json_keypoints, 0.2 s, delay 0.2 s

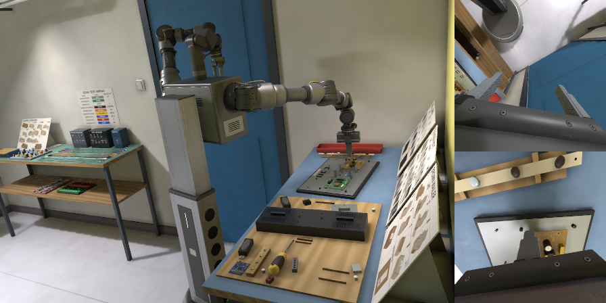R 637 -393 54, 1 0 -100, 34 -94 0, 0. L 430 289 510, 0 0 -100, 44 90 0, 110. Base. Camera -1052 -1324 738, 64 71 -30, 70 -70 -15
{"right": {"points": [635.3, -393.4, 174.3, 633.1, -384.1, 54.3, 640.0, -402.8, 54.3]}, "left": {"points": [429.7, 289.3, 630.3, 458.2, 347.9, 510.4, 401.2, 231.0, 510.2]}, "base": [0.0, 0.0, 0.000]}

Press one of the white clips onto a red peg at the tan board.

{"right": {"points": [634.3, -393.9, 166.1, 632.0, -384.5, 46.0, 638.9, -403.2, 46.1]}, "left": {"points": [430.2, 289.0, 630.0, 458.6, 347.6, 510.1, 401.7, 230.7, 510.0]}}
